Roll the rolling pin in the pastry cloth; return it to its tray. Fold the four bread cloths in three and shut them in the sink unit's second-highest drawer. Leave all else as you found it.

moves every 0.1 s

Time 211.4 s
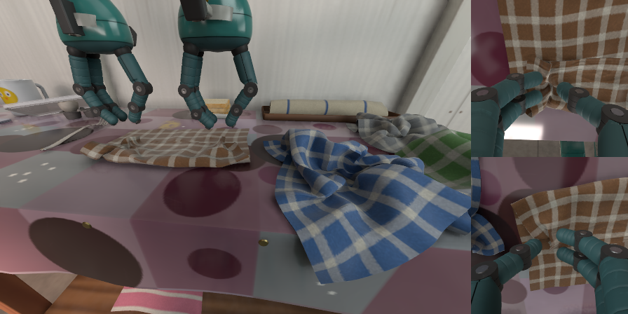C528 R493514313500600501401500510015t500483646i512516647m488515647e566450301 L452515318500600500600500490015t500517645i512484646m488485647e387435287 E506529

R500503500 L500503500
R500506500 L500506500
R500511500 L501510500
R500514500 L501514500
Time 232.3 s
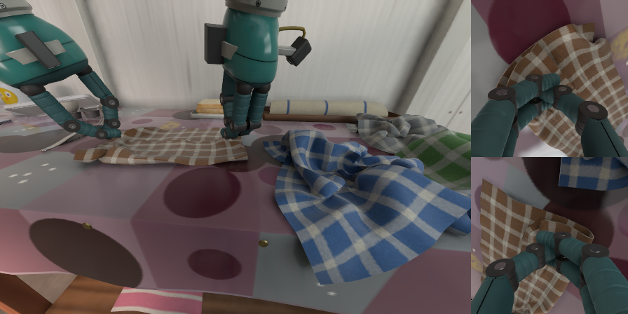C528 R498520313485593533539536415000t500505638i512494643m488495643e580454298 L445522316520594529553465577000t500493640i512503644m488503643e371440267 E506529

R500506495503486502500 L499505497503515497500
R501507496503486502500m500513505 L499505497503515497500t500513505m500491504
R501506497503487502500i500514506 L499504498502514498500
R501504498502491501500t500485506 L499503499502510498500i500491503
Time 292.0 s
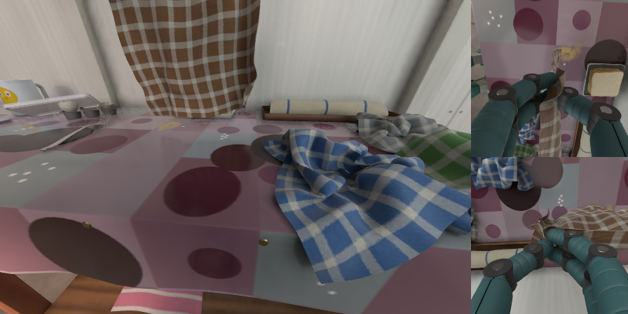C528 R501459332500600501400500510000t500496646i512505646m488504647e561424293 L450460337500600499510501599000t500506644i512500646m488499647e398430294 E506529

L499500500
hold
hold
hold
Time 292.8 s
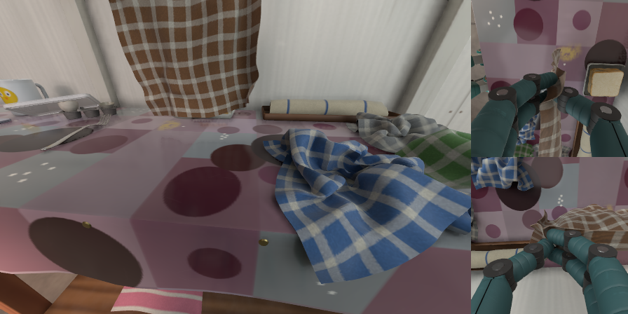C528 R501459332500600501400500510000t500496646i512505646m488504647e561424293 L450460337500600499510501599000t500506644i512500646m488499647e398430294 E506529

hold
hold
hold
hold
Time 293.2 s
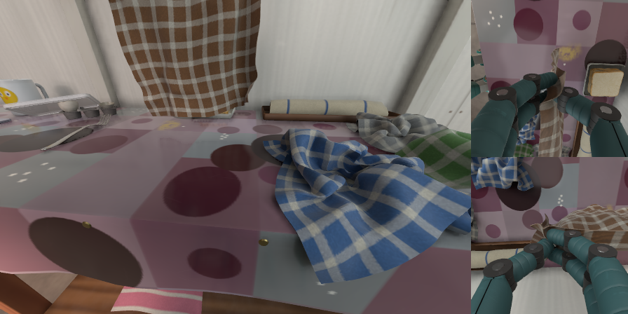C528 R501459332500600501400500510000t500496646i512505646m488504647e561424293 L450460337500600499510501599000t500506644i512500646m488499647e398430294 E506529

hold
hold
hold
hold
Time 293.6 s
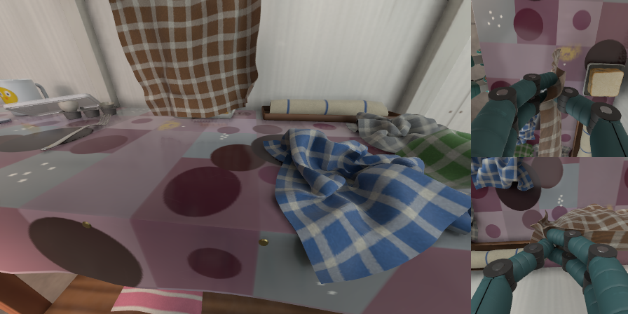C528 R501459332500600501400500510000t500496646i512505646m488504647e561424293 L450460337500600499510501599000t500506644i512500646m488499647e398430294 E506529

hold
hold
hold
hold
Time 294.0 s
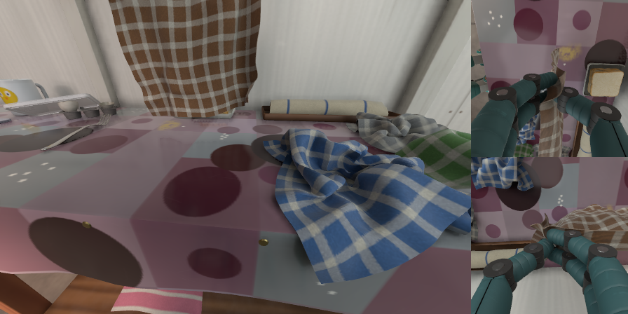C528 R501459332500600501400500510000t500496646i512505646m488504647e561424293 L450460337500600499510501599000t500506644i512500646m488499647e398430294 E506529

hold
hold
hold
hold
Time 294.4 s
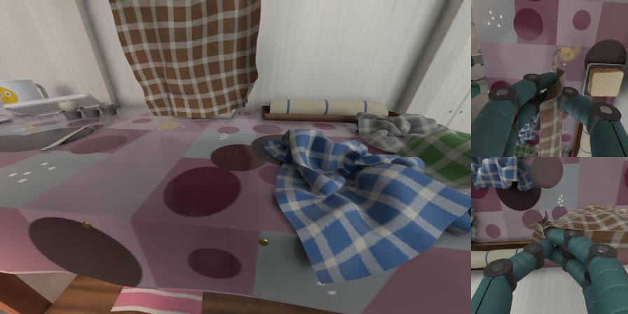C528 R501459332500600501400500510000t500496646i512505646m488504647e561424293 L450460337500600499510501599000t500506644i512500646m488499647e398430294 E506529

hold
hold
hold
hold
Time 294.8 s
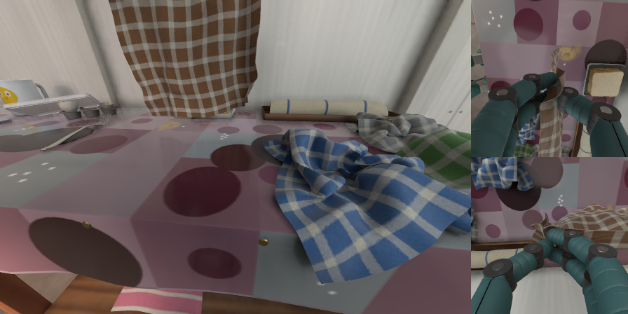C528 R501459332500600501400500510000t500496646i512505646m488504647e561424293 L450460337500600499510501599000t500506644i512500646m488499647e398430294 E506529

hold
hold
hold
hold
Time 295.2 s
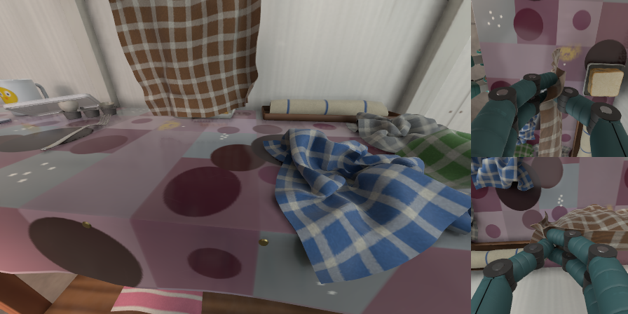C528 R501459332500600501400500510000t500496646i512505646m488504647e561424293 L450460337500600499510501599000t500506644i512500646m488499647e398430294 E506529

hold
hold
hold
R503498499 L502498500501500500500
R506496498501500500500 L505496498502500500500e500494497
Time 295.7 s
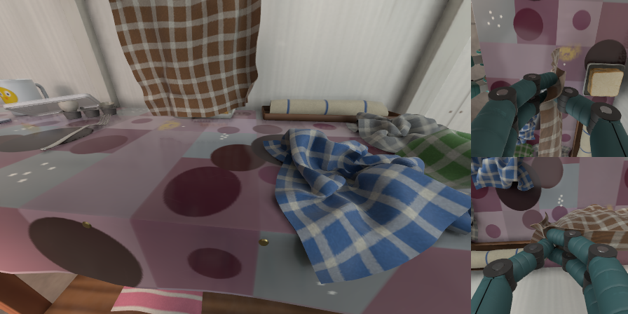C529 R501459332500600501400500510000t500496646i512505646m488504647e561424293 L450460337500600500510500599000t500506644i512500646m488499647e398430294 E506529

R510493497502500500500 L509493496504500499500e500490495
R513490495503500499500 L512490495505500499500e503488496
R516486494505501499500 L515487494505500499500e505490498
R518484493505501499500 L518485493506500499500
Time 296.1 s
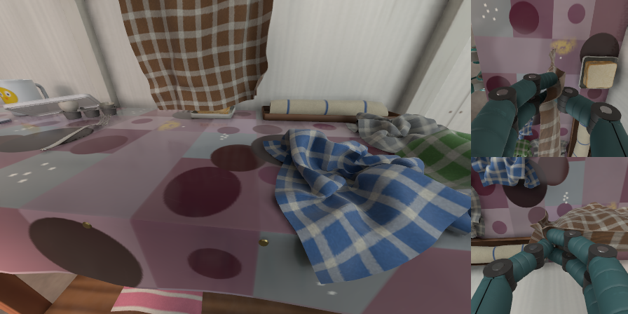C528 R507455330501600506401500510000t500496646i512505647m488504647e567421291 L456456335500600506510494599000t500506644i512500646m488499647e399426292 E506529

R520485493505500499500 L520484493507500499500
R520485493505500499500 L520484493507500499500
R519484493505500500500 L520484492506500499500
R518485493505500500500e519490488 L520485492506500499500
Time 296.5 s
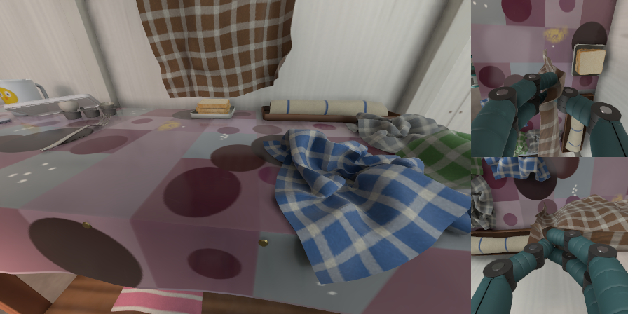C528 R515448328501599514401500510000t500496646i512505647m488504647e576418287 L464449333501599516510484598000t500506644i512500646m488499647e403422292 E506529

R517487494504500499500 L518486493506500499500
R514488495504500499500 L515488495505500499500
R510491497 L510492497504500499500
R506495498502500500500 L506495498
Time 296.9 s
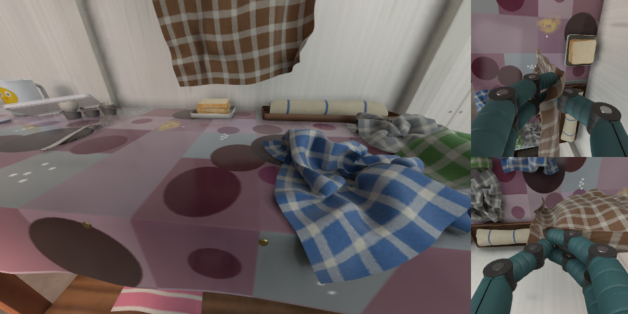C528 R521443326502598519401500510000t500496646i512505647m488504647e582415283 L471444331502597524510476597000t500505644i512500646m488499647e407419292 E506529

R503498499 L503498498501500500500
L501499499
hold
hold
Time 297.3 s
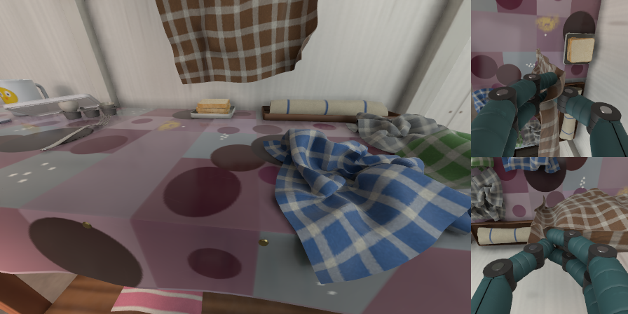C528 R522443325502598520400500510000t500496646i512505647m488504647e583415283 L472443330502597525510475596000t500505644i512500646m488499647e407418292 E506529

hold
B500498494
B500494484
R501500500 B500489472
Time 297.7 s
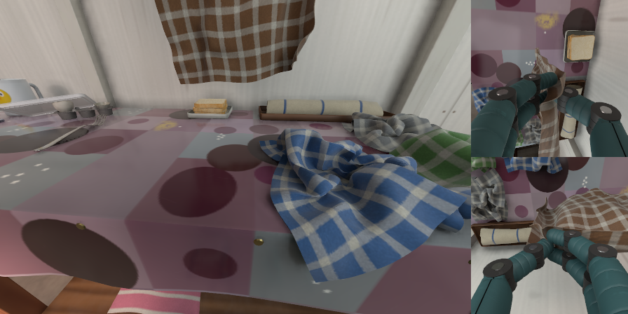C529 R522443325502598520400500510000t500496646i512505647m488504647e583415283 L471443330503597524510475596000t500505644i512500646m488499647e408418292 E506529

B501484461
B501480452
Li500526483 B500477443
B499474436
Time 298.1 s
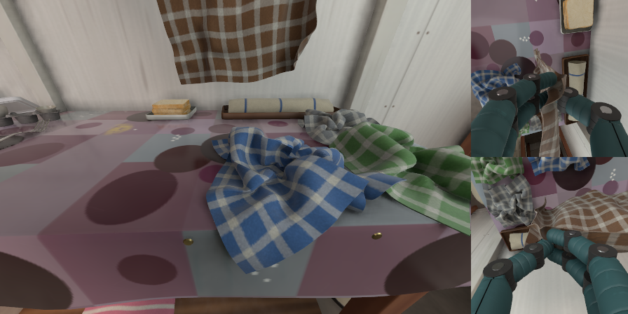C529 R522443325502598520400500510000t500496646i512505647m488503647e583415283 L472443330502597524510476596000t500506644i512500647m488499647e407418292 E506529

B500472430
B500471426
B499470423
B499469423
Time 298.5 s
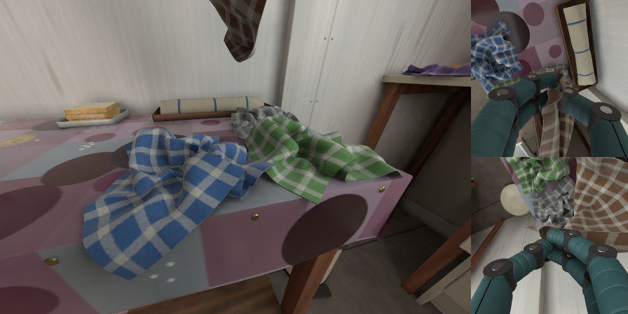C529 R522443325502598520400500510000t500496646i512505647m488504647e583415283 L472443330502597524510476597000t500506644i512500647m488499647e407418292 E506529

B500469424
B500471426
B499473431
B499475437
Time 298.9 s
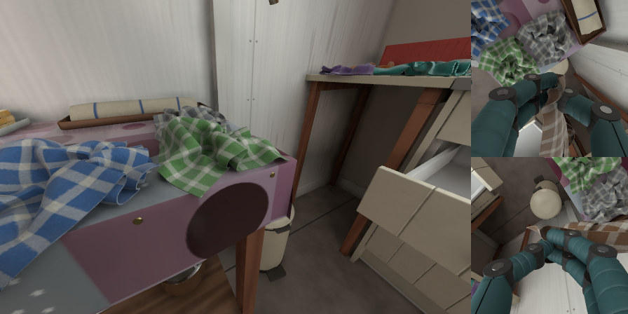C529 R522443325501598520400499510000t500497646i512505647m488504647e583415283 L472443330502597524510476597000t500505644i512500647m488499647e407418292 E506529

Rt500533476 B500478444
B501481453
B501485463
B500490474
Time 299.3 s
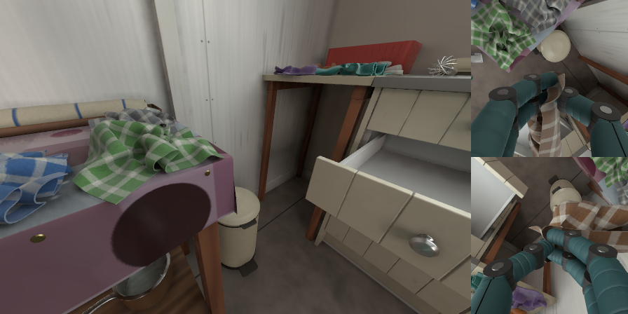C529 R522443325501598520400499510000t500497646i512505647m488504647e583415283 L472443330502597524509476596000t500505644i512500646m488499647e407418292 E506529

R499499499500501499500 B500495485
R498499499 B501498494
B503499492
B507499481
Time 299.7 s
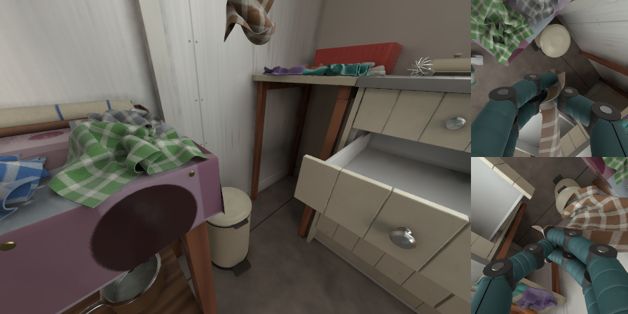C528 R522443325502598521401500510000t500497646i512505647m488504647e583415283 L471443330502597525509475596000t500505644i512500646m488499647e408418293 E506529

B511498469
B515497458
B519496448
B522495440
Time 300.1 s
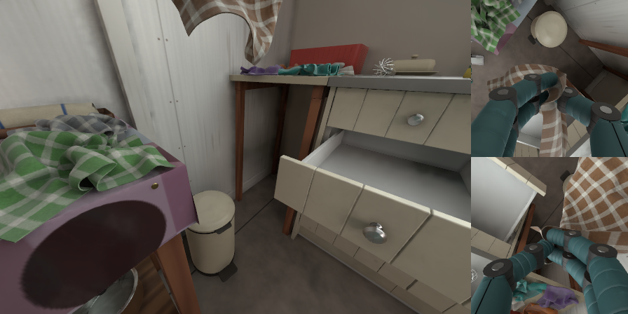C528 R522443325502598521401500511000t500497646i512505647m488504648e583415283 L472443330502597525509475596000t500505644i512501646m488499647e407418293 E506529

B525494433
B526494428
B527493425
B528493423
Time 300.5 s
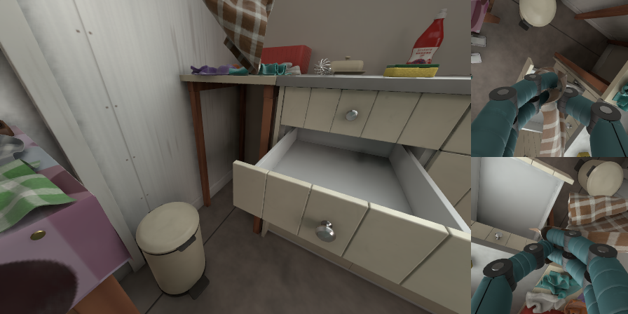C529 R522443325502598520401500510000t500497646i512505647m488504647e583415283 L472443330502597524509476596000t500505644i512501646m488499647e408418292 E506529

B528493423
B527494425
B525494429
B523494434
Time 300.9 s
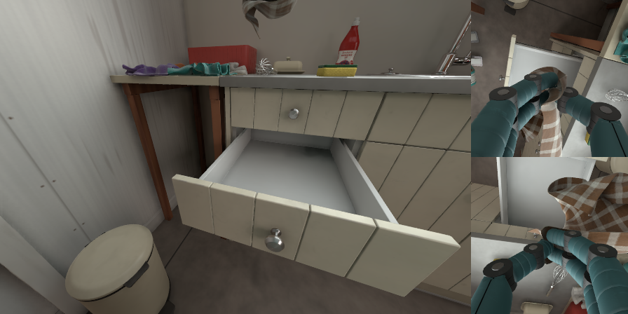C529 R522443325502598520401500510000t500497646i512505647m488504647e583415283 L472443330502597524509476597000t500505644i512501646m488499647e407418292 E506529

B521495441
B519496449
B515497458
B511498469
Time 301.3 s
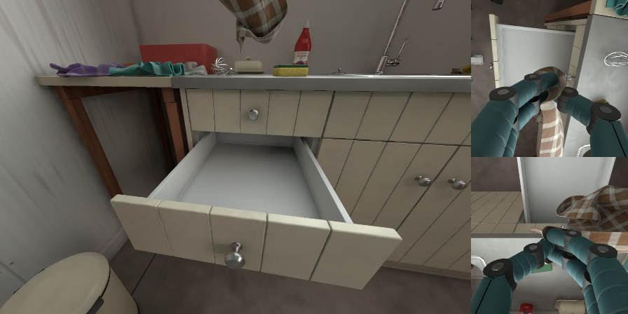C529 R522443325502598520401500510000t500497646i512505647m488504647e582415283 L472443330502597524509476597000t500505644i512501646m488499647e407418292 E506529

B507499480
hold
hold
hold
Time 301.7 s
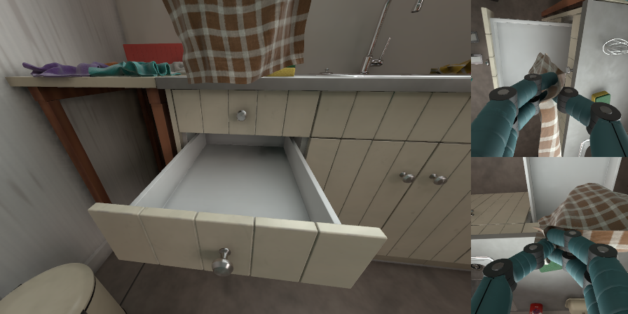C529 R522443325502598520401500510000t500497646i512505647m488504647e582415283 L472443330502597524509475596000t500505644i512501646m488499647e407418292 E506529

hold
hold
E500501
E501516
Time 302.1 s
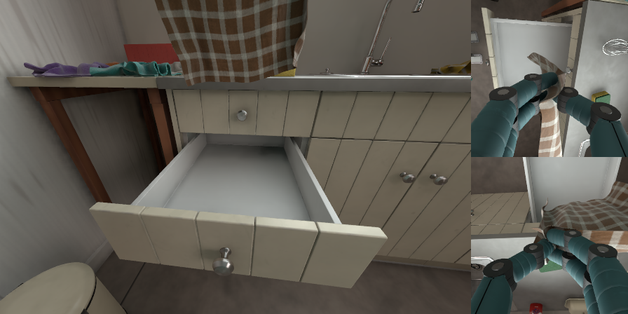C529 R522443325502598520401500511000t500497646i512505647m488504647e582415283 L472443330502597525509475596000t500505644i512501646m488499647e407418292 E506529

E502543
E504568
E504575
E503559
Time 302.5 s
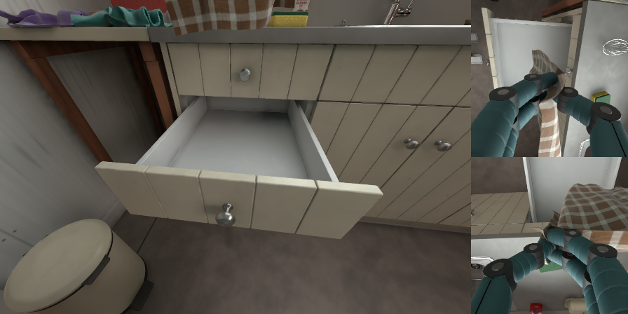C542 R523438327503598520401500512000t500497646i512505647m488504647e583410284 L473438332503597524511475596000t500505644i512501646m488499647e408413295 E507542

hold
hold
hold
hold
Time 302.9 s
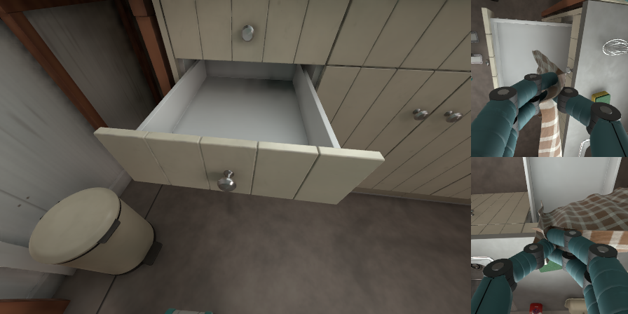C548 R523435328503598520401500512000t500497646i512505647m488504647e583408285 L473436334503597524511475596000t500505644i512501646m488499647e408411297 E507549

hold
hold
hold
hold
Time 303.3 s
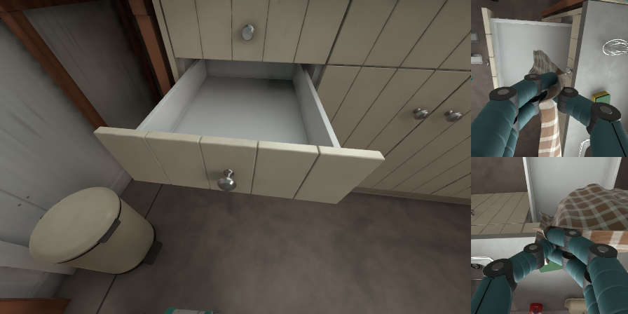C549 R523435328503598520401500512000t500497646i512505647m488504647e583408285 L473436334503597524511475596000t500505644i512501646m488499647e408411297 E507549

hold
hold
hold
hold
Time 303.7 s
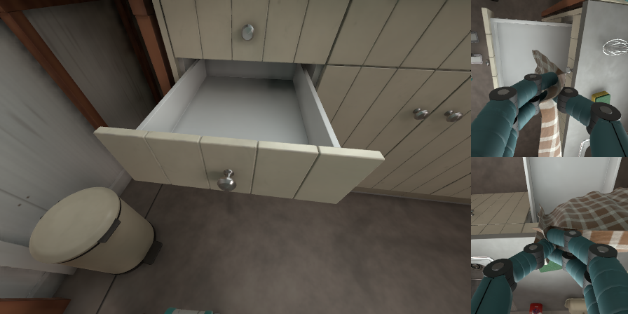C549 R523435328503598520401500512000t500497646i512505647m488504647e583408285 L473436334503597524511475596000t500505644i512501646m488499647e408411297 E507549

hold
hold
hold
hold
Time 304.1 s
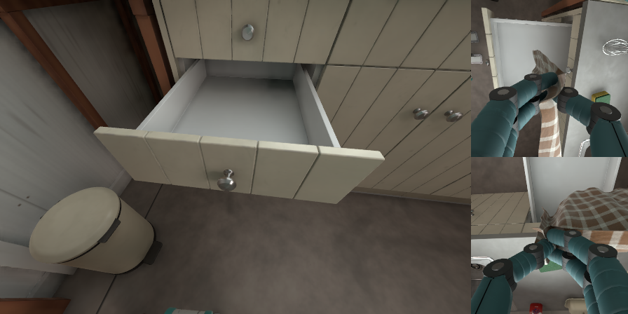C549 R523435328503598520401500512000t500497646i512505647m488504647e583408285 L473436334503597524511475596000t500505644i512501646m488499647e408411297 E507549

hold
hold
hold
hold
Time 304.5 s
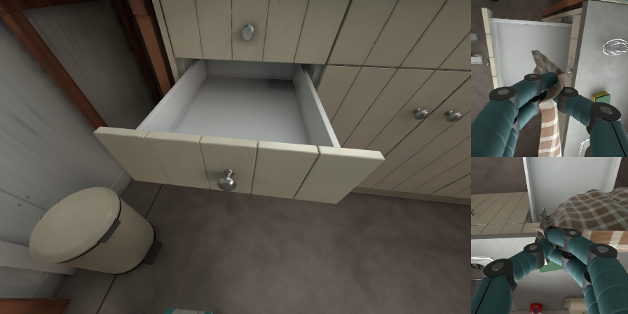C549 R523435328503598520401500512000t500497646i512505647m488504647e583408285 L473436334503597524511475596000t500505644i512501646m488499647e408411297 E507549

hold
hold
hold
hold
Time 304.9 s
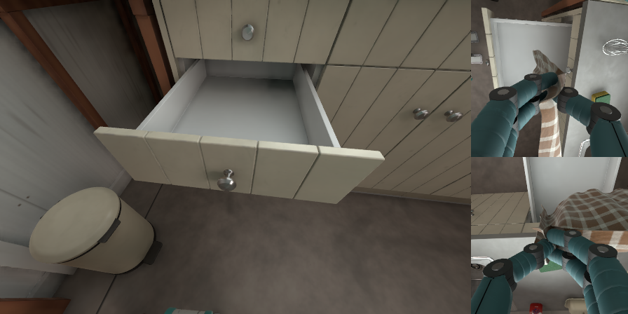C549 R524435328503598520401500512000t500497646i512505647m488504647e583408285 L473436334503597524511475596000t500505644i512501646m488499647e408411297 E507549

hold
hold
hold
hold
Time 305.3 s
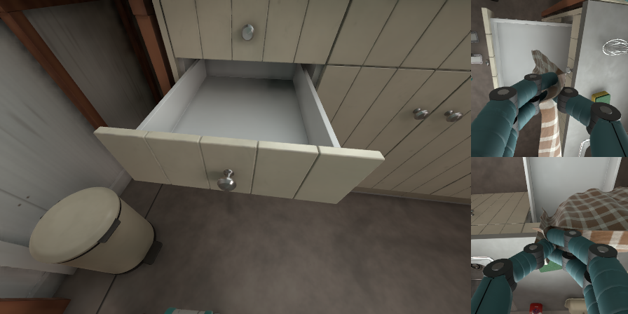C549 R523435328503598520401500512000t500497646i512505647m488504647e583408285 L473436334503597524511475596000t500505644i512501646m488499647e408411297 E507549

hold
hold
hold
hold
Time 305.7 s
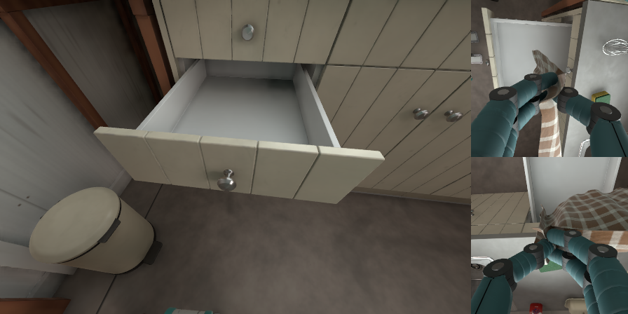C549 R523435328503598520401500512000t500497646i512505647m488504647e583408285 L473436334503597524511475596000t500505644i512501646m488499647e408411297 E507549

hold
hold
hold
hold
hold
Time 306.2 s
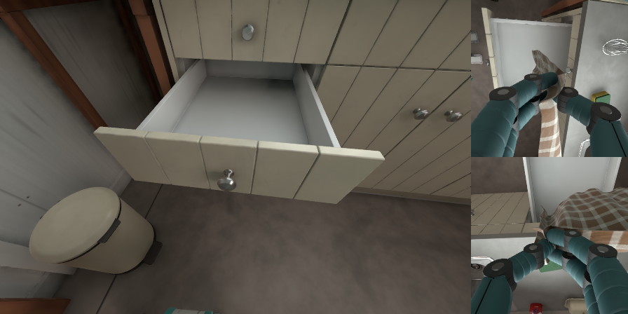C549 R523435328503598520401500512000t500497646i512505647m488504647e583408285 L473436334503597524511475596000t500505644i512501646m488499647e408411297 E507549

hold
hold
hold
R500503501 L500503502
R501508503499500500500 L500508503499500500500
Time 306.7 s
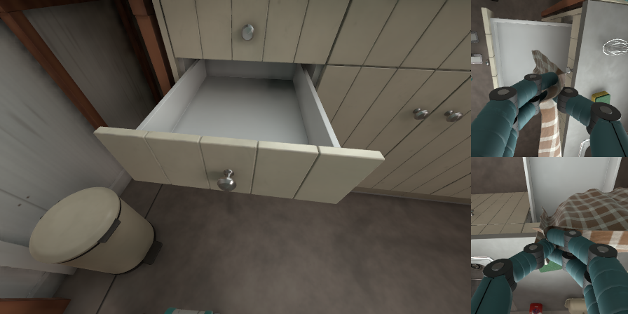C548 R523436328503598520401500512000t500497646i512505647m488504647e583408285 L473436334503597525511475596000t500505644i512501646m488499647e408411297 E507549

R501514506498500500500 L501514506498500500500
R501519509497500500500 L502519509498501500500
R502526512497500501500 L502525512497501500500
R502531514497500501500 L502530514496500501500
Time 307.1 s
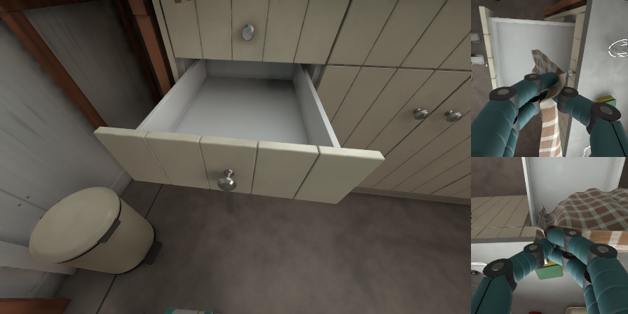C548 R524444332502599517401500512000t500497646i512505647m488504647e584412288 L474445338503598521512479597000t500505644i512501646m488499647e408415300 E507549

R502533514496500500500 L502533516496500501500
R502534515496500500500e500515508 L502534516496501500500
R502535515496500501500 L502535515496501500500
R502535514496500501500 L502535514496501500500
